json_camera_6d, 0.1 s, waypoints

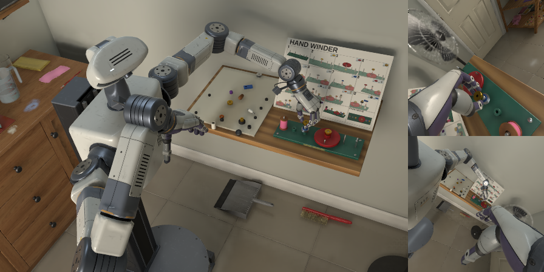R -61 19 1032, 8 71 70, 53 -63 57, 96, tips 15 -12 123, 21 106 124, 4 106 125, -13 107 122, -28 104 102. L 404 -57 1594, 9 70 71, -70 -46 55, 18, tips 15 -29 124, 24 -63 125, 5 -62 125, -10 -42 56, -22 -41 52. Base. Camera 1186, -9 -71 -70
{"right": {"position": [-0.061, 0.019, 1.032], "rotation": [-0.845, -0.322, 0.427, 0.528, -0.627, 0.573], "gripper": 0.096, "thumb": [0.015, -0.012, 0.123], "index": [0.021, 0.106, 0.124], "middle": [0.004, 0.106, 0.125], "ring": [-0.013, 0.107, 0.122], "little": [-0.028, 0.104, 0.102]}, "left": {"position": [0.404, -0.057, 1.594], "rotation": [-0.709, 0.545, -0.447, -0.699, -0.462, 0.546], "gripper": 0.018, "thumb": [0.015, -0.029, 0.124], "index": [0.024, -0.063, 0.125], "middle": [0.005, -0.062, 0.125], "ring": [-0.010, -0.042, 0.056], "little": [-0.022, -0.041, 0.052]}, "base": [0.000, 0.000, 0.000]}

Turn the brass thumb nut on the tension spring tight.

{"right": {"position": [-0.061, 0.019, 1.031], "rotation": [-0.845, -0.321, 0.427, 0.528, -0.627, 0.573], "gripper": 0.096, "thumb": [0.015, -0.012, 0.123], "index": [0.021, 0.106, 0.124], "middle": [0.004, 0.106, 0.125], "ring": [-0.013, 0.107, 0.122], "little": [-0.028, 0.104, 0.102]}, "left": {"position": [0.403, -0.057, 1.593], "rotation": [-0.962, 0.242, -0.123, -0.257, -0.664, 0.702], "gripper": 0.004, "thumb": [0.016, -0.041, 0.120], "index": [0.023, -0.055, 0.123], "middle": [0.006, -0.055, 0.122], "ring": [-0.011, -0.042, 0.056], "little": [-0.022, -0.042, 0.051]}, "base": [-0.001, 0.000, 0.001]}
